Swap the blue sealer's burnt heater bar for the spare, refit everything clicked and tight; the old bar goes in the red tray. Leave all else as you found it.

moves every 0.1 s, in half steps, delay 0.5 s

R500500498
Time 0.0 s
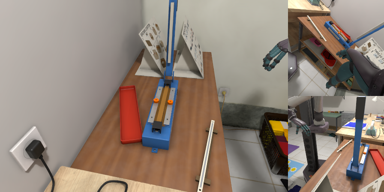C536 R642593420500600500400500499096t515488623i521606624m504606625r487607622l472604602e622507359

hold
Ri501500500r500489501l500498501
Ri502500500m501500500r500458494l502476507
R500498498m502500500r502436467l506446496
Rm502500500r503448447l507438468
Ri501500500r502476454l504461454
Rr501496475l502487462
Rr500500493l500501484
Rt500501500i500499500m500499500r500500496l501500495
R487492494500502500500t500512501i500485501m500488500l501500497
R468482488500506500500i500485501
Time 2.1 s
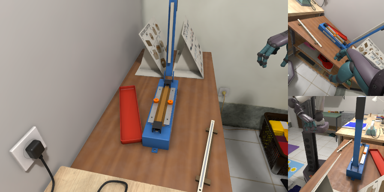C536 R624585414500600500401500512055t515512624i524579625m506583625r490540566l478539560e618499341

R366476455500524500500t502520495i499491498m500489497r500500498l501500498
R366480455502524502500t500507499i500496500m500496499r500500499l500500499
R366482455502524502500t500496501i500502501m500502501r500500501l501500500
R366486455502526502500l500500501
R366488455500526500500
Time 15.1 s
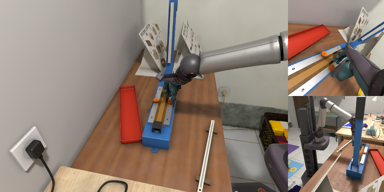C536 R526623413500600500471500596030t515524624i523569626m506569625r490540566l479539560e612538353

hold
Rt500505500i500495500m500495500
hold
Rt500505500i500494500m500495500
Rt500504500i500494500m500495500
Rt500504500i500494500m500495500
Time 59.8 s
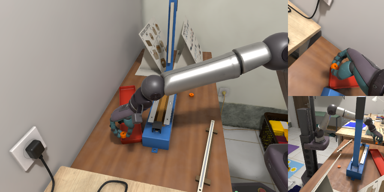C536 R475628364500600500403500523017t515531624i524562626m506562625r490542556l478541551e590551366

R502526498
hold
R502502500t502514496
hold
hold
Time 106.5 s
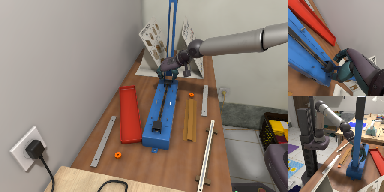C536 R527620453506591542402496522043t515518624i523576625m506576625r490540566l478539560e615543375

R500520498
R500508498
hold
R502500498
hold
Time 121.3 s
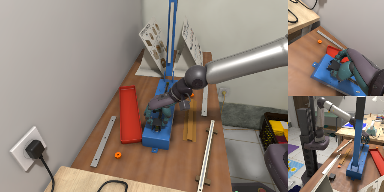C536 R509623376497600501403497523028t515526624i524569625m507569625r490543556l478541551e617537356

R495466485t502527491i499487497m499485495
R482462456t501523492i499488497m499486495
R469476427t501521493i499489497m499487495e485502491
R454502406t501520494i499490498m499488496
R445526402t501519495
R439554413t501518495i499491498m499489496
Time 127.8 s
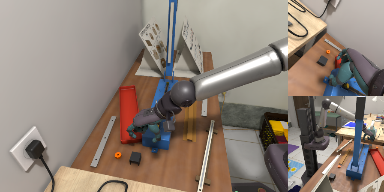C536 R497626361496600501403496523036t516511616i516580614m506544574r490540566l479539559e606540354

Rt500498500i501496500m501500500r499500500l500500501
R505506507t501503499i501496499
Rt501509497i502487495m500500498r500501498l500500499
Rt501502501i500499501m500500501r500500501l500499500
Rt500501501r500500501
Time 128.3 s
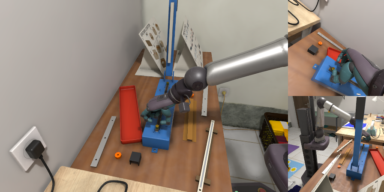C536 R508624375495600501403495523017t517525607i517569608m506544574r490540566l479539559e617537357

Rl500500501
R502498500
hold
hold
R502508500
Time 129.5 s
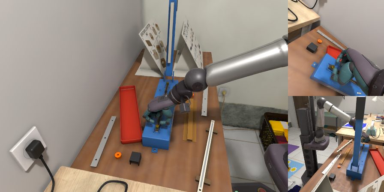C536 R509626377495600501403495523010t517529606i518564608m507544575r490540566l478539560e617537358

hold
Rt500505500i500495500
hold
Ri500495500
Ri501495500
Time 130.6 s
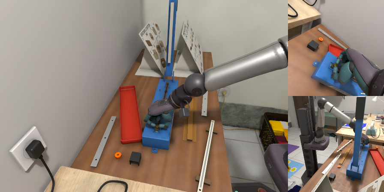C536 R509631377495600501403495523003t517533607i518559609m507544575r490540566l478539560e615538359

Rt503523486i505477483m500500497r500500497l501500498
Rm500500497l501501498
Rm500500497r500500497l501501498
Rm500500497r500500497l500500498
hold
Rm500500497r500501497l500500498
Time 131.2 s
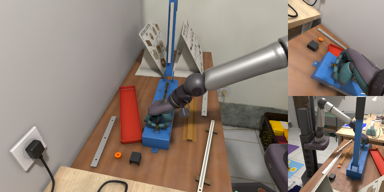C536 R509631377495600501403495523001t517535606i519558608m507544572r490540563l479539557e615538359

hold
Rm500500498l501498501
hold
hold
hold
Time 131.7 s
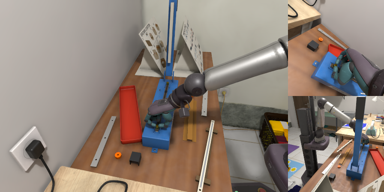C536 R509630377495600501403495522001t517535606i518558609m507544566r490540559l479540553e615538359

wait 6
R502498500
R502494500
R502488500
R502484500
R502482500
R502478500
R502474500
R502484500
hold
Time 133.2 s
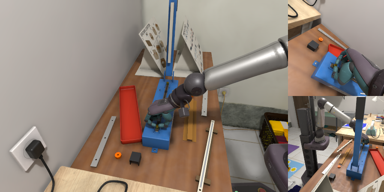C536 R509630377496600501403495522001t517535607i518557609m507544564r490541558l479538554e615538359

hold
hold
R501482494
R501466482
R497462451
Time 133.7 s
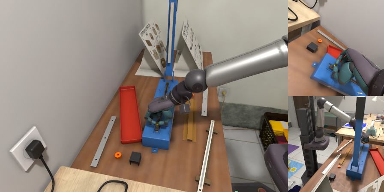C536 R509627377495600501403495523001t517535607i518558609m507544564r490541558l479538554e617537358

R495474420
R491496395e499496471
R493520385
R494546389
R494566401
R496582422498500502500
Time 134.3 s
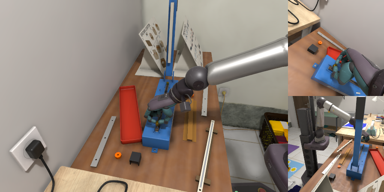C536 R508623374495600501403495523001t517535607i518558609m507544564r490541558l479538554e618536356

R498588445
R500582467
R501572484
R503556494
R502542498
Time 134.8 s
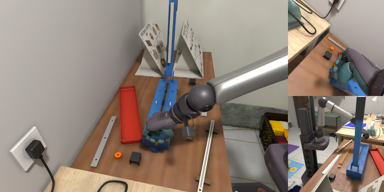C536 R506627352495600502403495523001t517535607i518557609m507544564r490541558l479538554e615536350

R502526500
hold
hold
hold
hold
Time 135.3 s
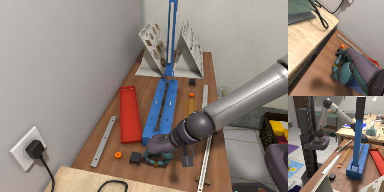C536 R506644344495600501403495523001t517535607i518557609m507544564r490541558l479538554e606539345

R502496500t502512493i503487492
R502494500t499500500i500499500
Rt500498500i500502500
Rt500495501i500504500
Rt500492500i499509499m500500502r500500502l500500501
Rt500495500i499506499m500500506r500499504l500500502
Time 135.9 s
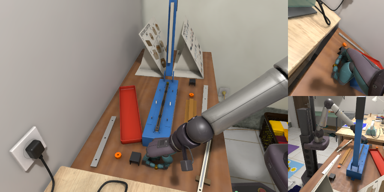C536 R506647344495600501403495523001t517535607i518557609m507544564r490541558l479538554e603540344

Rt500499499l500501504
Ri500500499m499500506r500498503
R502486502m499500505r500500502l500501503
R502464502502500500500r500500502
R505436519504500499500m500500502r500500502
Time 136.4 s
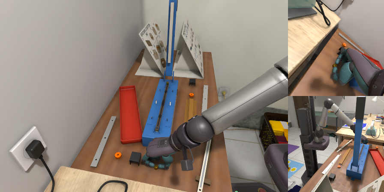C536 R506647344495600501403495523007t518531608i518562609m507544565r490541558l479538554e604540344

R510416545509500498500r500500502l500500501
R516414576513500496500
R520422601515500497500r500501501
R523438618515500497500r500501501
R525450629515500497500
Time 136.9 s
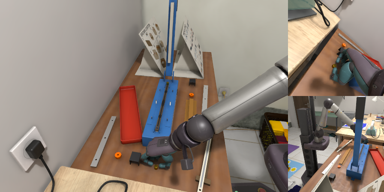C536 R506645344495600501403495523010t518529607i517565608m506543573r490539563l479539559e605539345

R526460633515500497500
R528468635515500497500
R528474637517500497500
R529478638517500495500
R529482640517500495500e506504536
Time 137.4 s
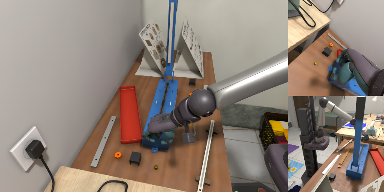C536 R509629360496599509403494522009t518530607i517565608m506543574r490540565l478539559e616536349

R529484640515500497500
R529488640515500497500
R527492639515500497500
R528494637517500497500
R529498638517500497500
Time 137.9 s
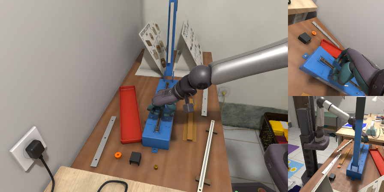C536 R514623388499598520403495522009t518530607i517565608m506543574r490540566l478539560e620536354

R529500638517500497500
R529504638515500497500
R527506629515500497500
R525510617513500498500
R521514595
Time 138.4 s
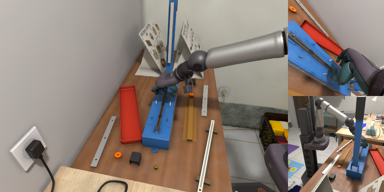C536 R519620418502595531402495521009t518530607i517565608m506543574r490540566l478539560e619538363

R515522572
R512522545
R508516524502500500500
hold
hold
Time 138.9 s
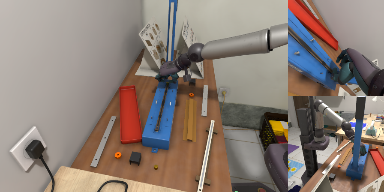C536 R525621446504591540402496521009t518530607i517565608m506543574r490540566l478539560e618542375

hold
hold
hold
hold
R501496496
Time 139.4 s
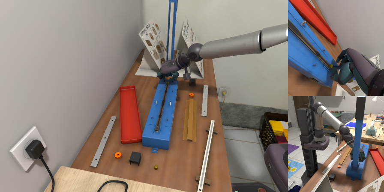C536 R527625456504591542402495520009t518530607i517565608m506543574r490540566l478539560e618545381

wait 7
R502510498
R504520499
R504528499
R502526498
R502520498
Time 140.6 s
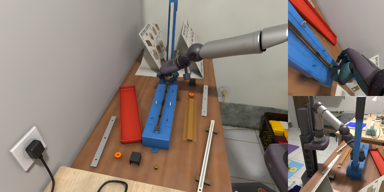C536 R527625456504590542402495520009t518530607i517565608m506543574r490540566l478539560e618545381

R500512498
R502506498
hold
hold
hold
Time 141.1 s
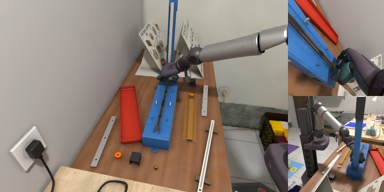C536 R527629456504590542402495520009t518530607i517565608m506543574r490540566l478539560e617546382

Rt500505500i501495500
hold
Ri501495500
Ri500495500
Rt500496500i500495500
Ri500495500
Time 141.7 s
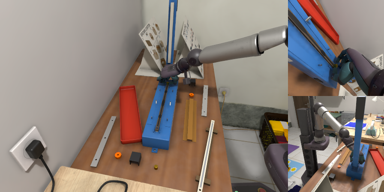C536 R527630456504590542402495520009t518530607i517565608m506543574r490540566l478539560e616546382

Rt501507495i502492495m500500499r500500499l501500499
Rt502518491i504485489m500500497r500500497l501500497
Rt503524485i505480483
Rt503521488i505481485m500500497r500500497
Rt502518490i504482487m500500497r500500497l501501497
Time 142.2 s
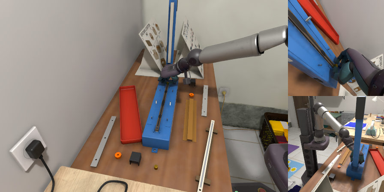C536 R527630455504590542402495520003t518532607i518558609m506543574r490540566l478539560e616546382

Rt501514493i503485491m500500497
Rt501510495i503488493m500500497r500500497
Ri502488492m500500497r499500497l500500498
Rt500512494i500487491m500500497l500500498
Rt501515492i497486491m500500497r500501498l500500498
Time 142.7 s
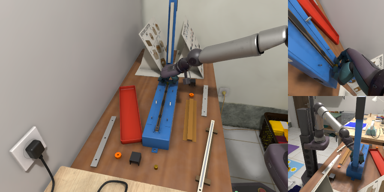C536 R527630455504590542402495520001t518534606i518558608m506543570r491540562l479539557e616546382

Rt502517490i498484488r500501498l500501498
Rt503519488i499482486m500501498
Rt506522486i503479484r499501499
Rt507524484i505477481r500502499l500501499
Ri505477481m500501499
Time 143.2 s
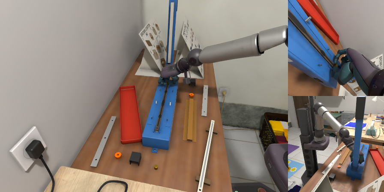C536 R527630455504591542402495520000t518534606i524556608m506543566r490540558l479540553e616546382

hold
Rr499501500
hold
hold
Ri505477481l502497503
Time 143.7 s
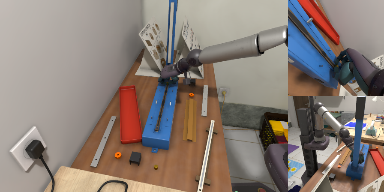C536 R527631454504591542402495520001t515534606i519557609m506544563r490542556l478541551e616546382

hold
Rl502497503
hold
hold
hold
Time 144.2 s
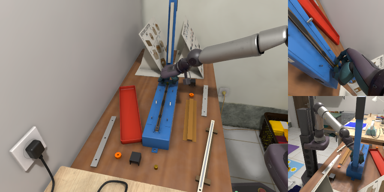C536 R527631455504591542402495520002t516535606i519557609m506545563r490543556l478541551e616546382

hold
hold
hold
R501494504
R501490504
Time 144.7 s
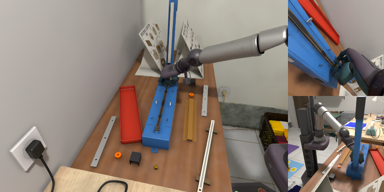C536 R527630455504591542402495520001t517535606i519557610m506545563r490543557l480538553e616546382

R501486504
R501482504
R501478504
R501474504
R501470504
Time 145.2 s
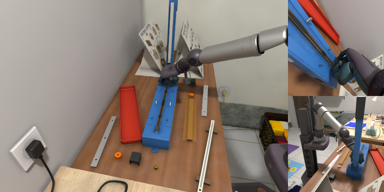C536 R527630455504591542402495520001t517535606i519557610m506545563r490543557l480538553e616546382

R502482500
hold
hold
R502496498
hold
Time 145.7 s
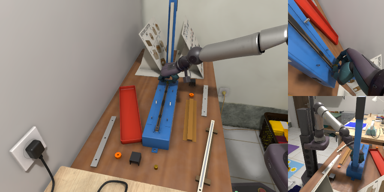C536 R527628456504590542402495520001t520535606i519557609m506545563r490543557l480538553e617546382

hold
R506486489
R515474476e518486481
R537468454e538472458
R564470441e554464441
R592478452e568464439
R610488478e574472453
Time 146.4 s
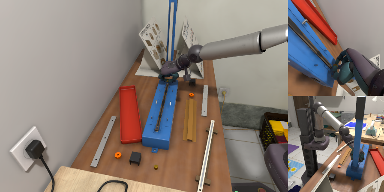C536 R527626456504591542402495520001t520535607i519557609m506545563r490543557l480538553e617545381

R615508515e572488483
R610526543e565502514
R599548561e556516541
R583564566e548524560
R565578557e534530567
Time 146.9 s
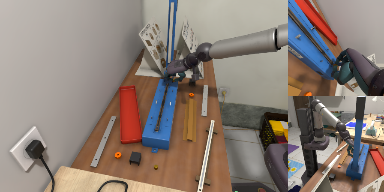C536 R536621447504590543402495520001t520535607i519557609m506545563r490543557l480538553e625540373

R545584543e523532565
R527582527500502498500e510530557
R516574515e501528547
R505558505e496520534
R502544500e494514523
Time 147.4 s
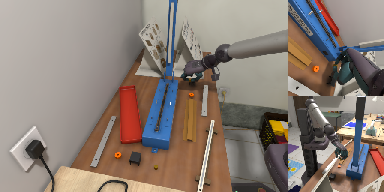C536 R557627455504590542402495520001t520535607i519557609m506545563r490543557l480538553e639540375

R500526498e495508513
Re497504506
hold
hold
hold
